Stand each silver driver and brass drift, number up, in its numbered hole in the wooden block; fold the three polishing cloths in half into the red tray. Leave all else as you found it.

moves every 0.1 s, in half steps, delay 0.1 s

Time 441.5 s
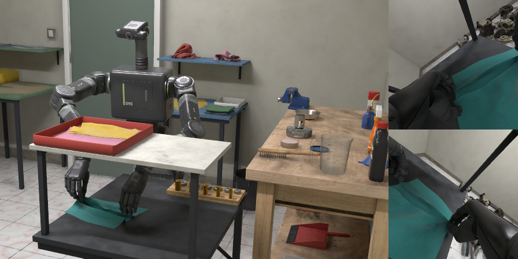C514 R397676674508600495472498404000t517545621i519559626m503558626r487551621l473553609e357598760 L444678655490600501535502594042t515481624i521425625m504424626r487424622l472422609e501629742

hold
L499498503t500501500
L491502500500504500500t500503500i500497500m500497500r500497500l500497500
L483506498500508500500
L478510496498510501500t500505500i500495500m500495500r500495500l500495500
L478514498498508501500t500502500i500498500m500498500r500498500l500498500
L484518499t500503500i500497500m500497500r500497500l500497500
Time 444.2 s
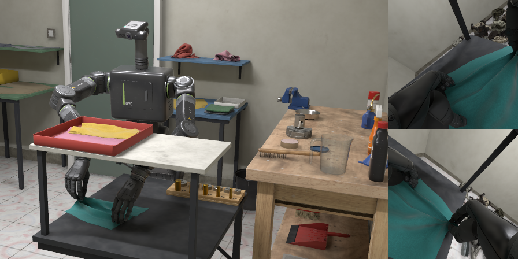C514 R397676674508600495472498404000t517545621i519559626m503558626r487551621l473553609e357598760 L439685654490599502541502591084t515505624i521408625m504405625r487406622l473407608e493629742

Li500496500m500492500r500496500l500495498
Lt500500501i500496500m500492500r500496500l499496498
Lt500502500i500495500m500493500r500496500l500496498
Lt499504499i500496500r500496500l500496498
Lm500501500
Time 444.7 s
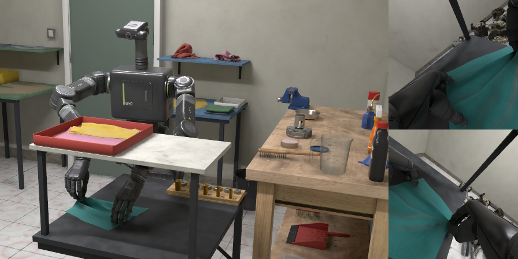C514 R397677674508600495472498404000t517545621i519559626m503558626r487551621l473553609e358598760 L439685653490599502541502591092t516505625i521401625m504396625r487400622l472402606e493629742

Lt499504499m500504500
hold
Lm500504500
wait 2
Lm500502501
hold
Lt500499500
L502498504
hold
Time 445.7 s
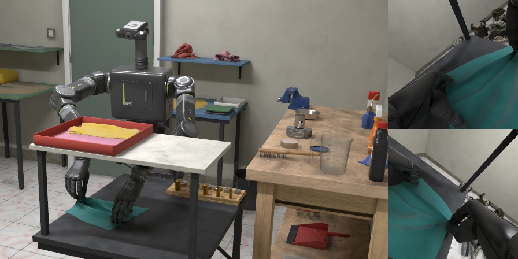C514 R397676674508600495472498404000t517545621i519559626m503558626r487551621l473553609e357598760 L439685653490599502541502591096t515509624i522398625m504398625r487398622l472398604e493629742

hold
Lm499502500
hold
L499494503
L499488503t500497501i499502500m500503500r500502500l500502501
L499482503t500492502i499503501m500502500r500506500l500505502
L498480501t500486502i500506501m500502500
L500482500t500499500i500501500m500502500r500501500l500499500
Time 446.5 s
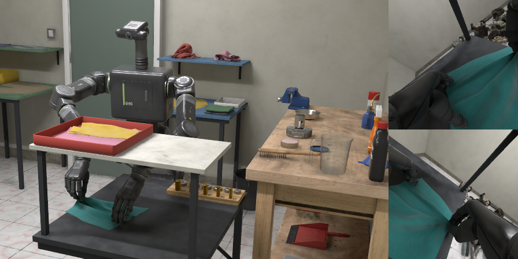C514 R397677674508600495472498404000t517545621i519559626m503558626r487551621l473553609e357598760 L439684654490599502541502591091t515506625i521400626m504401625r487400622l472401605e494629742

L500486500497500499500t500501499i500502499m500503500r501500500l500499500
Lt500499500i500499500
L499496503t500485501i500507501m500505500r500501500l500502501
Lt500500499i500500499m500501500
Lt500496500i500503500m500502500r500503500l500503501
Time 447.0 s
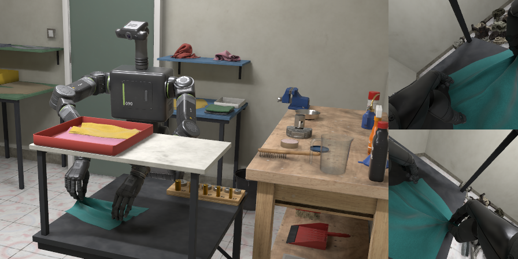C514 R397676674508600495472498404000t517545621i519559626m503558626r487551621l473553609e357598760 L439681653491600501541503591078t515497626i521404626m504404625r488403622l472402606e495629742

L500496500t500507499i500496499m500501500r500501500l500501500
Lt500501500i500499500m500501500r500502500l500502501
Lt500491500i500505500m500503500
Lt500502499i500500499m500501500
Lt500501499i500503499m500503500r500504500l500503501
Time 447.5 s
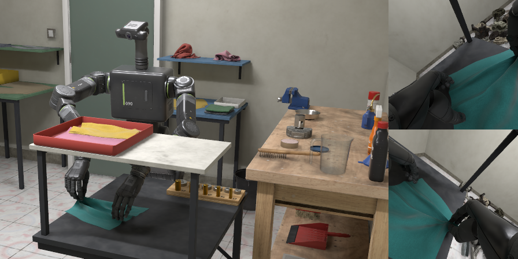C514 R397676674508600495472498404000t517545621i519559626m503558626r487551621l473553609e357598760 L439681653491600501541503591075t515496625i521406626m504407625r488405622l472405607e495628741

Lt500503499i500499500
L500498500t500491500i500505501m500504500r500506500l500504502
Lt500497500i500505500m500504500r500503500
Lt500492500i500506500m500502500r500503500
Lt500503500i500499500m500501500r500501500
